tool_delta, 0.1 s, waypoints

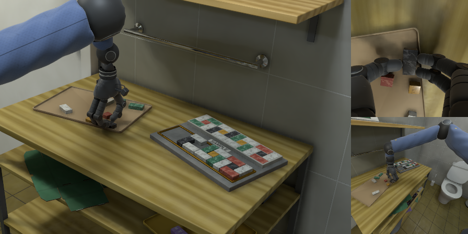R -204 774 1497, -1 100 0, -59 0 -81, 26, tips 0 -25 159, 15 23 161, -15 23 160. Base. Camera 793, 2 44 90, 100 -5 0

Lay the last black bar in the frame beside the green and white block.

R500500499500500501499t500503500i500498500m500498500 B500500500
